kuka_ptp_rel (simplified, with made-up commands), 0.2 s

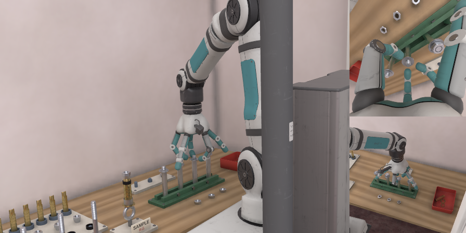R joints 27 3 120 0 57 -24, 430 -191 917, 0 0 -100, 100 -7 0, 38, tips 0 -27 133, 110 -36 131, 16 22 133, -16 22 133, -109 -36 132. Torso joints 538. Camera -417 850 1337, 65 -73 -20, -76 -65 -5

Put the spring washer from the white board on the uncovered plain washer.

GRIP(38.3)
SET_index({index_x 0.7, index_y -0.2, index_z -1.0})
SET_little({little_x -1.3, little_y 0.4, little_z -0.1})
